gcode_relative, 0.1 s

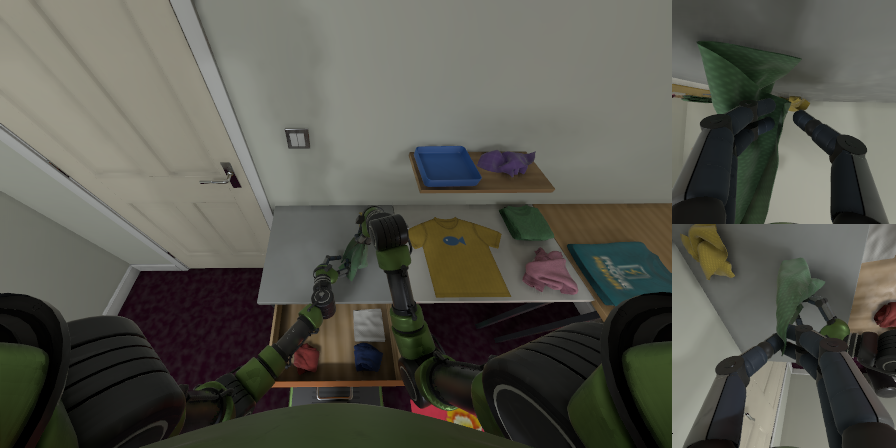R 503 -83 1066, 22 19 -96, -98 7 -21, 0, tips 0 -7 146, 12 4 147, -12 3 147. L 508 -26 860, 70 -54 -47, 61 79 0, 19, tips 0 19 146, 12 -18 146, -12 -17 147. Base. Head 0 55. Camera 105 0 1700, 57 0 -82, 0 -100 0

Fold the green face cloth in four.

T1 G91 G1 X0.0 Y0.0 Z0.0 A0.0 B0.0 C0.0 S0.2
T2 G91 G1 X0.0 Y0.0 Z0.0 A0.0 B0.0 C0.0 S19.7
